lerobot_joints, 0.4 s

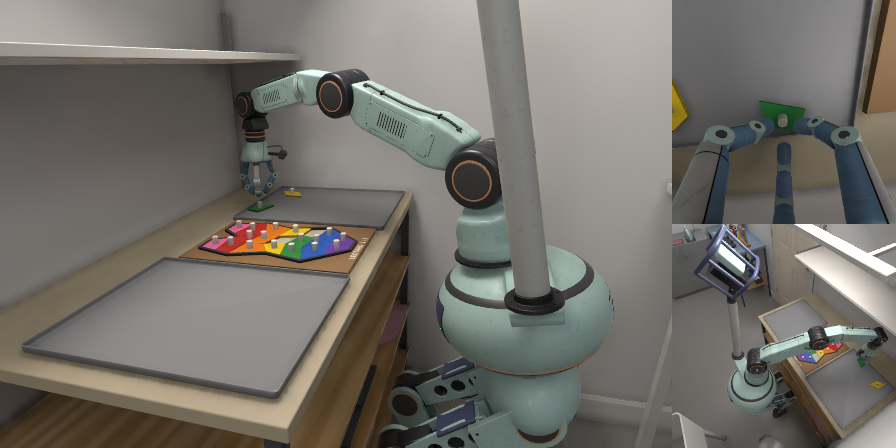R joints 26 51 41 5 77 -78, 597 -286 64, 2 0 -100, 62 79 1, 27, tips 0 -22 146, 19 11 146, -19 11 146. Torso joints 154. Base. Camera -13 917 404, 28 -90 -33, -96 -28 -4
{"j1.pos": 25.6, "j2.pos": 50.7, "j3.pos": 40.8, "j4.pos": 5.3, "j5.pos": 77.2, "j6.pos": -78.1, "grip.pos": 19, "thumb_x.pos": 0.0, "thumb_y.pos": -21.6, "thumb_z.pos": 146.2, "index_x.pos": 18.6, "index_y.pos": 11.1, "index_z.pos": 146.0, "middle_x.pos": -18.5, "middle_y.pos": 10.8, "middle_z.pos": 146.4, "t1.pos": 153.7, "forward.pos": 0.0, "left.pos": 0.0, "turn_left.pos": 0.0}

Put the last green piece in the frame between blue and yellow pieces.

{"j1.pos": 25.7, "j2.pos": 50.9, "j3.pos": 40.4, "j4.pos": 5.3, "j5.pos": 77.1, "j6.pos": -77.9, "grip.pos": 19, "thumb_x.pos": 0.0, "thumb_y.pos": -22.3, "thumb_z.pos": 146.3, "index_x.pos": 18.8, "index_y.pos": 11.1, "index_z.pos": 146.0, "middle_x.pos": -18.4, "middle_y.pos": 10.8, "middle_z.pos": 146.4, "t1.pos": 153.8, "forward.pos": 0.1, "left.pos": -0.1, "turn_left.pos": 0.0}
